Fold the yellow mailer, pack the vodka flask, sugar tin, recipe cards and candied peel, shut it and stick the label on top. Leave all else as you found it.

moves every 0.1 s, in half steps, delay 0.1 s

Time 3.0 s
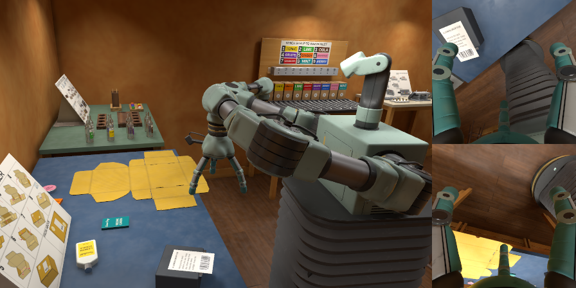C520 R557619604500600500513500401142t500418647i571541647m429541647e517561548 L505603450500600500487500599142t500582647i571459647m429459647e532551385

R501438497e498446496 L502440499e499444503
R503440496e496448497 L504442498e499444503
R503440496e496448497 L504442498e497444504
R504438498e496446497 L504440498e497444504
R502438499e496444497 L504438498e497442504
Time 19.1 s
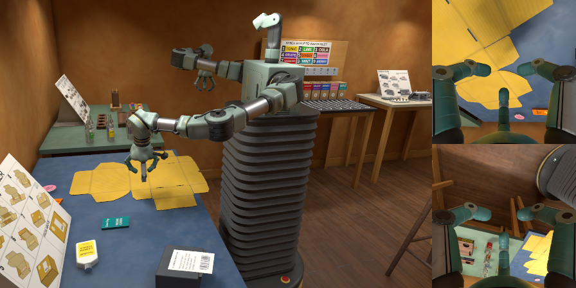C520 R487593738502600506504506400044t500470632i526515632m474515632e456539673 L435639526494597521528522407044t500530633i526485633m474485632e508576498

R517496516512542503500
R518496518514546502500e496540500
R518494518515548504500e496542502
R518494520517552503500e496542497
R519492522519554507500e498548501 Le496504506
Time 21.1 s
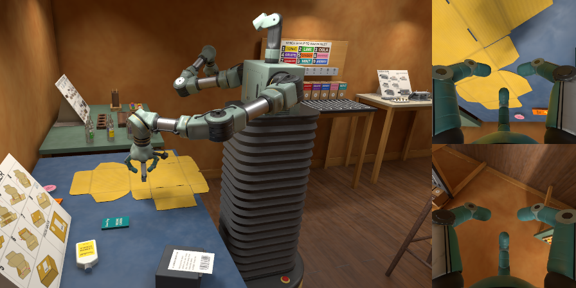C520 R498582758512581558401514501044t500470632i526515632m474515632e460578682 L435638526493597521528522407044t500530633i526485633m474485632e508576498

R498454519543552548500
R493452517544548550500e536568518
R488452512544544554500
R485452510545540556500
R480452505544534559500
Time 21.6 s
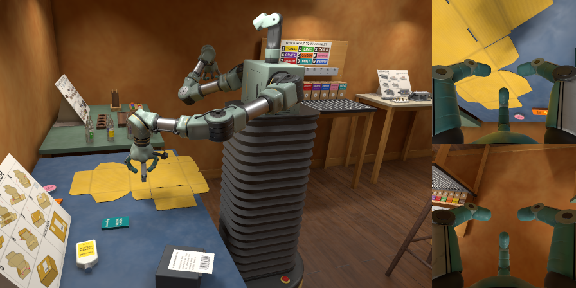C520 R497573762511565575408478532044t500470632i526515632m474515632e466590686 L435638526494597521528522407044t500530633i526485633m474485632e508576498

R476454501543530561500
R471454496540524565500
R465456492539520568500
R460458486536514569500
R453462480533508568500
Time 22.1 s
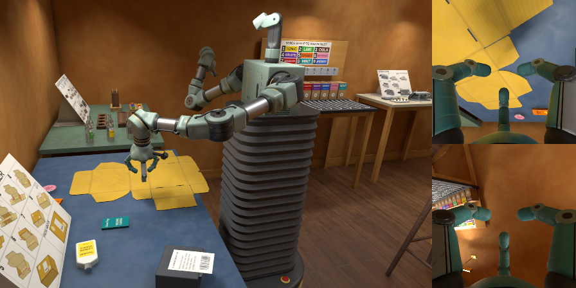C520 R491564763504546589432436536044t500470632i526515632m474515632e475602692 L435639526494597521528522407044t500530633i526485633m474485632e508576498

R445464473530500568500
R434466465529492566500
R417468451529482561500e575548541
R387472428530464548500e584542550
R355478401535446521500
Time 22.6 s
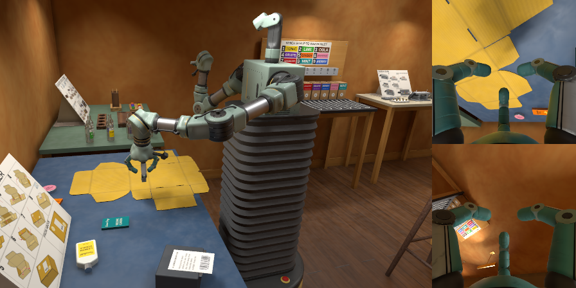C520 R478558757487525596466408519044t500470632i526515632m474515632e487611698 L435639526494597521528522407044t500530633i526485633m474485632e508576498

R335490378542432482500
R326506360554426445500
R331524348567426417500
R341544341578428400500
R355564337590432392500
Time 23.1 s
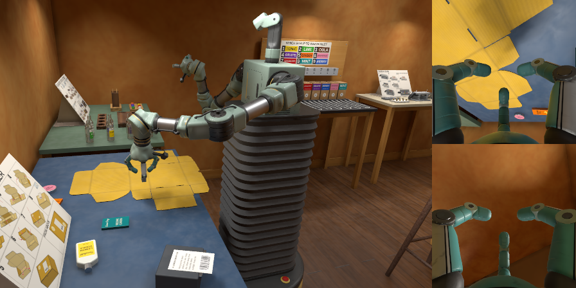C520 R446557734449504586449418474044t500470632i526515632m474515632e499616707 L435638526494597521528522407044t500530633i526485633m474485632e508576498

R369584334600434390500
R384598334611436393500
R395598333623438401500e507478528
R401580335636442414500e494480516
R406546341644448435500e481484502
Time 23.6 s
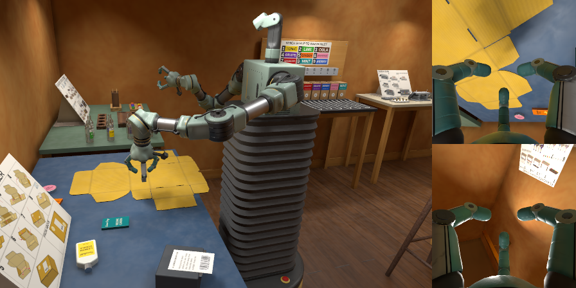C520 R422573703420501560440498420044t500470632i526515632m474515632e503613714 L435639526494597521528522407044t500530633i526485633m474485632e508576498

R412506349645454459500e470486492
R421474354642460481500e464486484
R430450354635466499500e459488480
R438436352632470512500e455488475
R449432347628472521500e453486472
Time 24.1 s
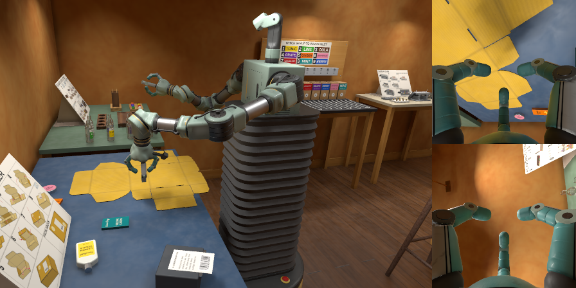C520 R406574677407484531467572439044t500470632i526515632m474515632e499610712 L435639526494597521528522407044t500530633i526485633m474485632e508576498

R458436343627474528500e452486470
R468444338625476533500e452482470
R477454333624478536500e451482468
R487468331622480541500e451480468
R495482332621480544500e451478468
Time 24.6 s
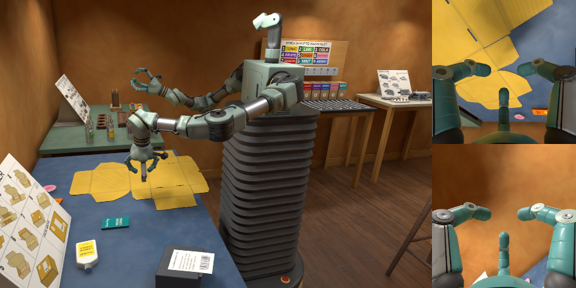C520 R397563644410458488457590509044t500470632i526515632m474515632e491608707 L435639526494597521528522407044t500530633i526485633m474485632e508576498

R503498335618480547500e453476467
R509512338617480550500e454474469
R516526344615478554500e455472466
R522538352612476557500e456472468
R525552364608474559500e456470468
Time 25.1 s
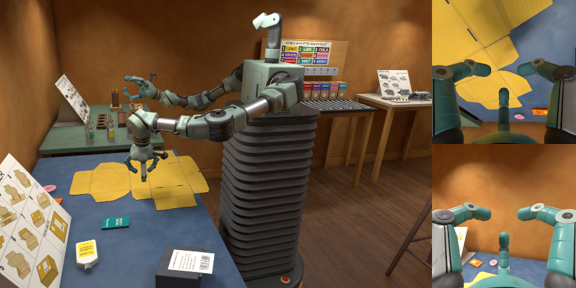C520 R398565613428459444431547555044t500470632i526515632m474515632e483604702 L435638525494597521528522407044t500530633i526485633m474485632e508576498

R529562375605474561500e458470467 L503498501
R529574390601472562500e458468469
R530580406599470563500e460468468
R531588421594466561500e462468467
R530594437591466560500e465468468
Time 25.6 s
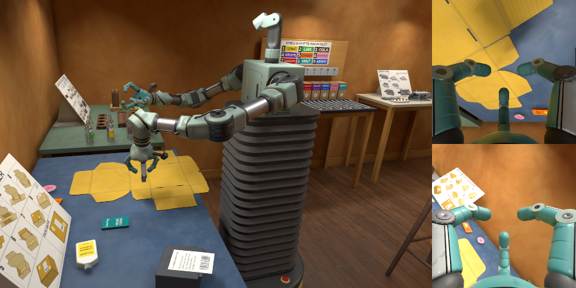C520 R403578592449480416417486554044t500470632i526515632m474515632e476599697 L434639526493597521528522407044t500530633i526485633m474485632e508576498

R526596452588464558500
R524596466584462555500
R522592481580460550500
R519586493576458548500
R516578506570458544500
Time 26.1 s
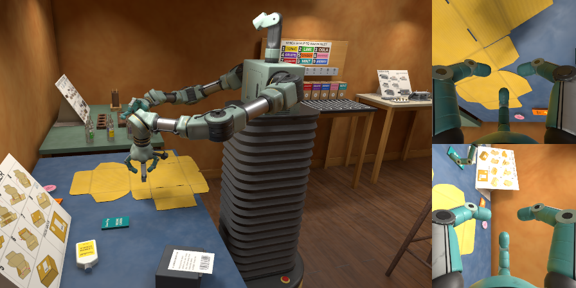C520 R408599582473521406426433506044t500470632i526515632m474515632e470593692 L434639526494597521528522407044t500530633i526485633m474485632e508576498

R512570516566458541500
R509560524562458537500
R506548531559458534500
R504538536554458529500
R503528539551458527500
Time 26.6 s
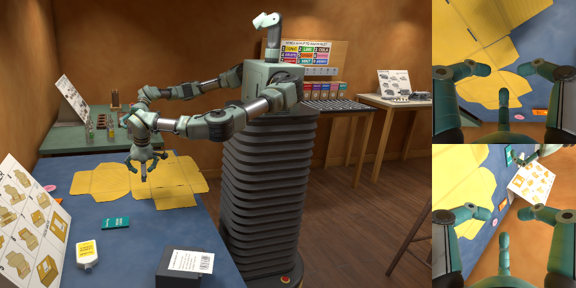C520 R410613585488553416450424459044t500470632i526515632m474515632e465586688 L434639526494597521528522407044t500530633i526485633m474485632e508576498

R502520541549460523500
R501512544545462520500
R500506547543462519500
R500500547539464517500
R498492546536466516500
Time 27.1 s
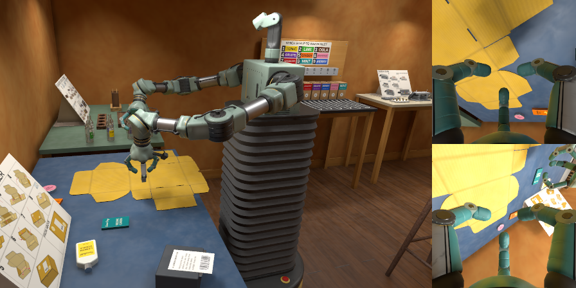C520 R410617594498575434476435428044t500470632i526515632m474515632e461578684 L434639526494597521528522407044t500530633i526485633m474485632e508576498

R497488544533466513500
R497484544530468512500
R497484544529470510500e488474475
R496480542527472509500
R498478541527474509500
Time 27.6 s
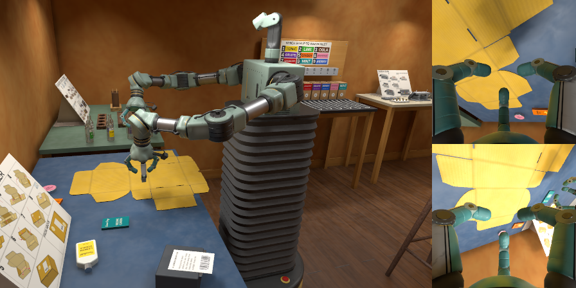C520 R409616603504587451498451413044t500470632i526515632m474515632e458571681 L434639526494597521528522407044t500530633i526485633m474485632e508576498

R497478539524476508500
R498478537523476507500
R497478535520478506500
R497478530518480505500
R496478529516482506500
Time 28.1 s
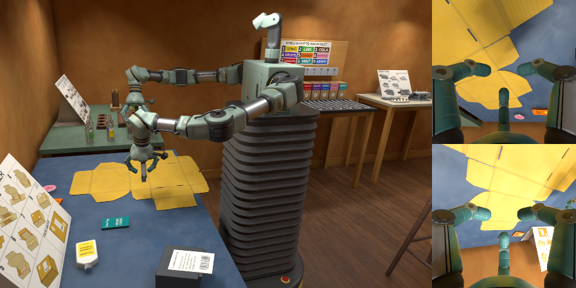C520 R408613610506593465514465408044t500470632i526515632m474515632e457566679 L434639526493597521528522407044t500530633i526485633m474485632e508576497

R497480526515484504500
R497480526513486505500
R498482523512488503500
R498484519511490504500
R501486515508492503500
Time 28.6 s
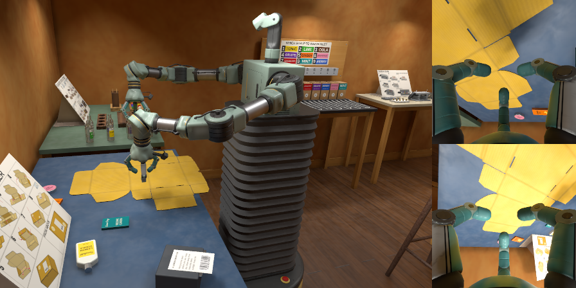C520 R407609615506596474524473407044t500470632i526515632m474515632e456562678 L434639526494597521528522407044t500530633i526485633m474485632e508576497

R501490511507492501500
R502490508
hold
R502494504
hold
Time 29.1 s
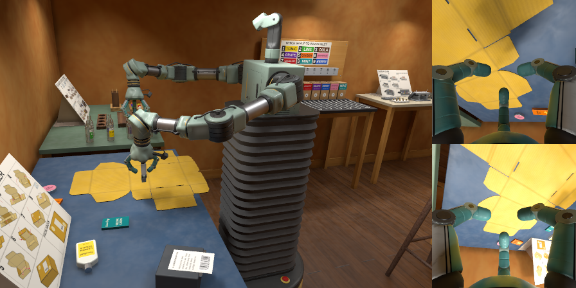C520 R407608617507597478528477407044t500470632i526515632m474515632e456560677 L434639526494597521528522407044t500530633i526485633m474485632e508576497

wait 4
R504498500
R504498503
hold
R504498503
hold
hold
R504526500 L504524500
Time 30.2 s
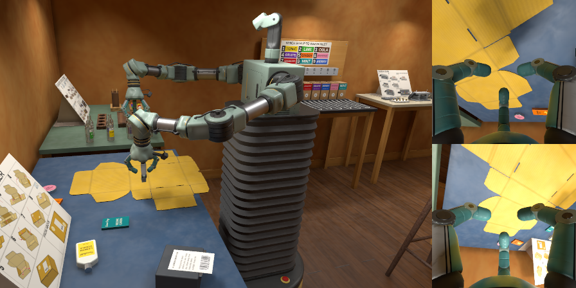C520 R407608618507597478528477407044t500470632i526515632m474515632e456560677 L434639526494597521528522407044t500530633i526485633m474485632e508576497

R502558499 L504552500
R502594499 L505572502
R502616499 L504572503
R504628498501500502500 L504550503
R504632500 L503528501
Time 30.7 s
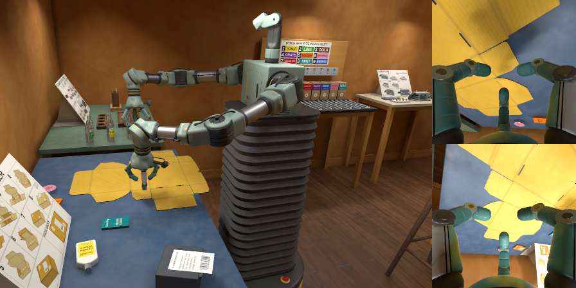C520 R407619618507597478528477407044t500470632i526515632m474515632e456566677 L435647526494597522528522407044t500530633i526485633m474485632e508581500

R504632500
R504626500
R504610500
R504588500
R503556501
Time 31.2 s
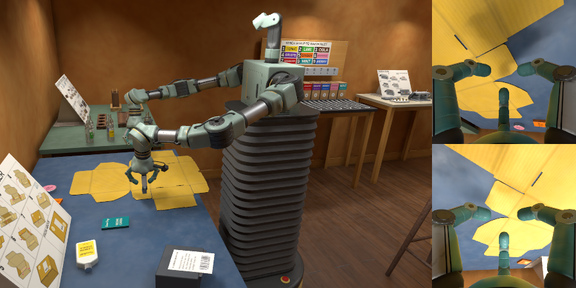C520 R407646617507597479528478407044t500470632i526515632m474515632e459580674 L435651526493597521528522407044t500530633i526485633m474485632e508583501

hold
hold
hold
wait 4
L504496503
hold
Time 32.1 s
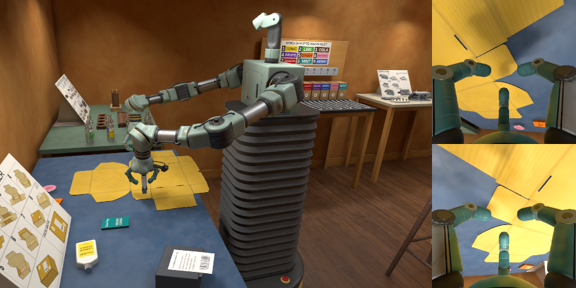C520 R407651618506598479528478407044t500470632i526515632m474515632e460584672 L435651526494597521528522407044t500530633i526485633m474485632e508583501

hold
hold
hold
R505524502 L503524507
R505550502 L502548513
R508568503 L502568517
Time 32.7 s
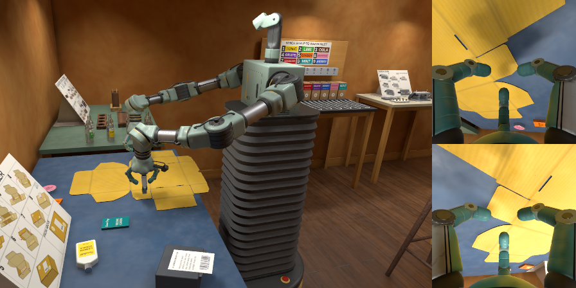C520 R407652618506598479528478407044t500470632i526515632m474515632e460584672 L435652526493597522528523407044t500530633i526485633m474485632e508583501

R505566502 L502568517
R505554502 L503556512
R504540500 L503542507
R505524502 L505524502
hold
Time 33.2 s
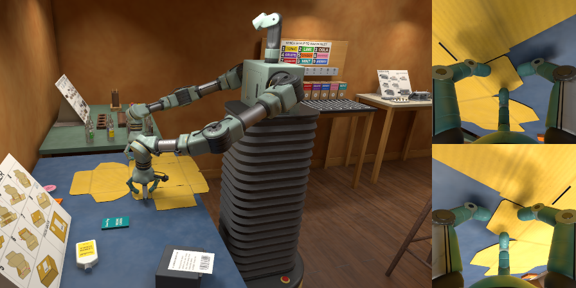C520 R407664618507597479528478407044t500470632i526515632m474515632e462590669 L434664529494597522528522407044t500530633i526485633m474485632e507589506

hold
Rt500499501
hold
R504502500
R504502498 L504502503
R506500490t500498502 L501498511
R510498480 L499496516
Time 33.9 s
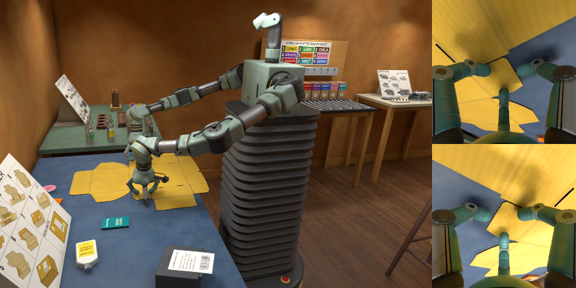C520 R407665618506598479528478406044t500471632i526515632m474515632e462591668 L434664529493598521528522406044t500529632i526485633m474485632e507590507

R514498464t500498502 L504496503t500501502
R518498454t500498502 L509496482
R520498450 L514496464
R521500448 L518498458
R520500453t500501501 L515498462
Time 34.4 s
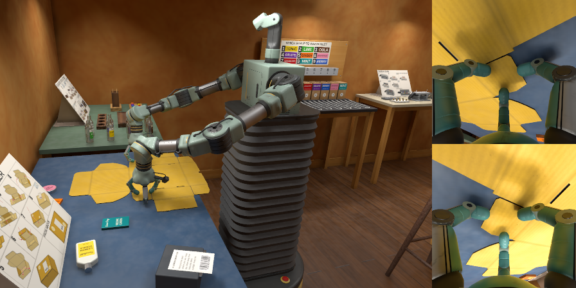C520 R409664613506598479528479406046t500468633i526515632m474515632e461591666 L435664527494598521528522407044t500530633i526485633m474485632e507590506

R517500461t500502501 L514498469
hold
R510502484t500503500
Rt500503500 L504498498t500500499
Rt500504500
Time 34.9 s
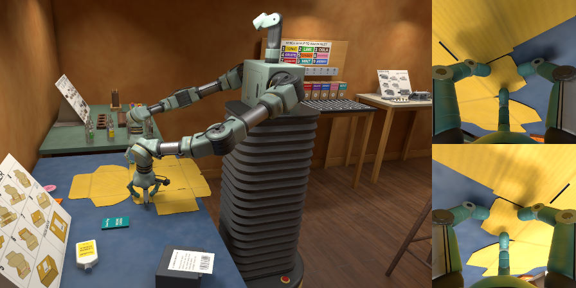C520 R410664608506598480528479406046t500468633i526515632m474515632e461591663 L437664522493598521528522407044t500531633i526485633m474485632e509590503

Lt500499500
Rt500504500
Lt500498500
R505500497 L502498504
R504500500497498499500 L502498508500498500500
R504500498t500504499 L501498511
R505500496 L500498513503500501500t500498500
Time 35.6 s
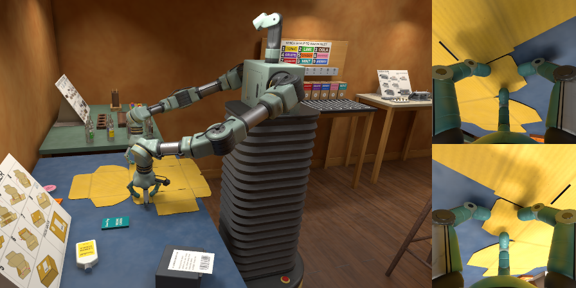C520 R410664608506598480528479406045t500470633i526515632m474515632e461591663 L437664522494598521528522407045t500531633i526485633m474485632e509590503

R505496493492500497500 L501494511507500501500t500497499
R505490493488500497500 L501492511512500503500
R505486493482500495500 L502486508518500505500t500495499
R506480495480500494500 L502480508519500507500
R507472492482500495500 L501472511519500507500t500493498
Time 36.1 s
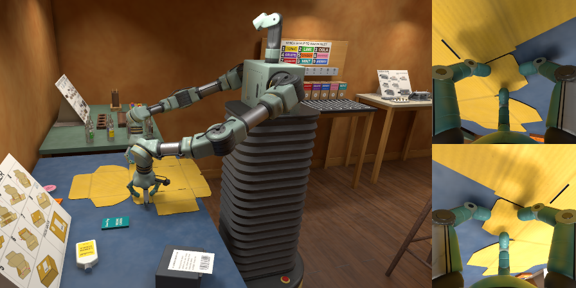C520 R410664608507597476528475407045t500470633i526515632m474515632e462592664 L436663522493597524529525408046t500533633i526485633m474485632e510590503

R508464489485500496500 L500464513
R511454481 L499454521t500492497e495480494
R512446474 L496448529
R515442462500498500500t500507497 L492442539500500500500t500491497
R519442451505498502500 L488444553496500500500t500491497
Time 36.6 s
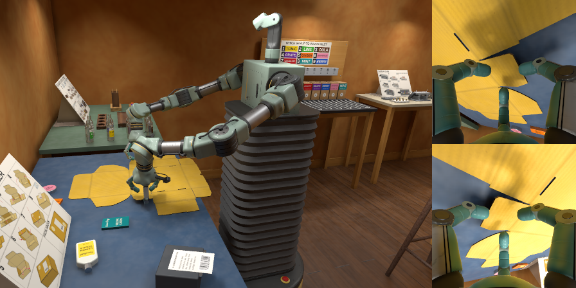C520 R410658607509595469527467409047t500467634i526515632m474515632e462591668 L436658523490595531528532410046t500533634i526485633m474485632e512588499

R523450438512498503500t500509496 L484450563489502496500t500491497
R525462428518500505500 L480464574484502494500
R526480421522500505500t500507499 L478480579479502493500
R528496420525500506500t500504502 L478498579476500492500t500498503
R527508423520500506500t500499505 L479508577479500493500t500503505
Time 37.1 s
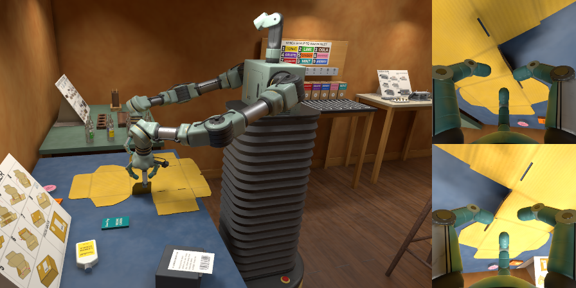C520 R413648598506597477528476407040t500476626i526515632m474515632e459585662 L433648532492597524528525407039t500522626i526485633m474485632e506582503

R526518425t500495508 L480518574t500506507
R525528428495500498500t500491510 L481528571504500500500t500510509
R526536430476500492500t500490508 L480532574524500508500t500509507
R524532435466500490500t500494503 L483530566532500511500t500506504
R525538446467500491500t500496501 L491536555532500511500t500504502
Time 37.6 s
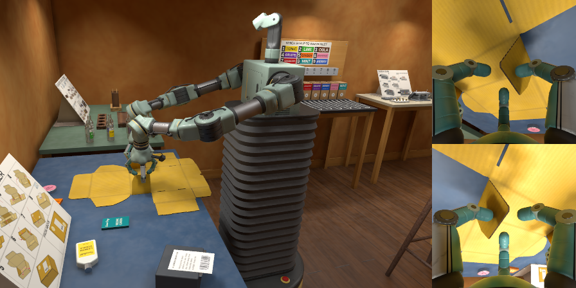C520 R417652584505598482529481406043t500472634i526515632m474515632e459585649 L429651546495598519529519406043t500529634i526485633m474485632e499582514

R519540460472500493500 L495540540527500509500
R513542472480500496500 L497542530519500507500t500501499
R507538483488500497500t500500499 L497538521513500505500t500500499
R506528488 L498528514t500499498
R504502498503500501500 L502502504498500501500
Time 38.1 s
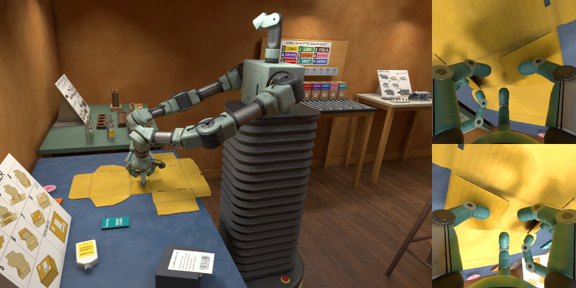C520 R420659576510593466527464411046t500468635i526515632m474515632e462593647 L427659555490593535527536411046t500532635i526485633m474485632e501590518

R502472508511500504500t500500499 L505472493490500498500t500499499
R496446524516500506500 L511444477482500495500
R489424545521500507500 L517424456479500493500
R483420566519500507500t500501500 L522420436480500494500e500444453
R485422580516500506500 L532422424484500494500t500499500e511444439
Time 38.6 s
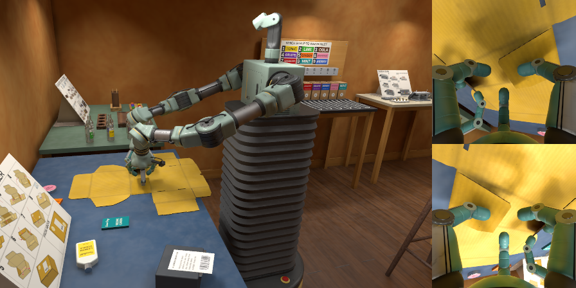C520 R419655578508595471528470409045t500469632i526515632m474515632e461590648 L427655552491595529528531409045t500531633i526485633m474485632e500587516

R510432595e483460588 L560432427489500496500
R544440601507500501500 L595442439
R582454605 L626456457
R607470602 L644468473497500499500
R621492599 L655488485
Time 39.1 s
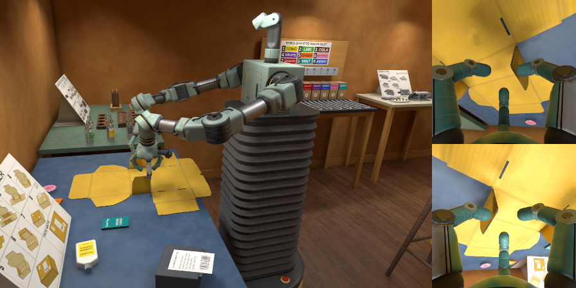C520 R422643594505597478529477407044t500470633i526515632m474515632e458582666 L439643540493597522528523407044t500530633i526485633m474485632e508579499

R626510597 L658508493
R627528592 L656528496
R625540589 L654540497
R626548586 L652548498
R622550583 L648550500502500499500
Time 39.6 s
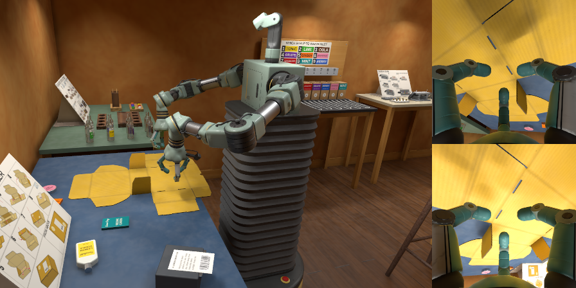C520 R444645612505598479529478407044t500470633i526515632m474515632e465584691 L467644538493598521529522407044t500530633i526485633m474485632e526580482

R614552576496500497500 L638552500504500500500
R600554565494500496500 L620554500507500501500
R571560546484500494500 L585558501517500503500
R542560527479500493500 L550560503523500507500
R519546511480500494500 L521546501520500506500
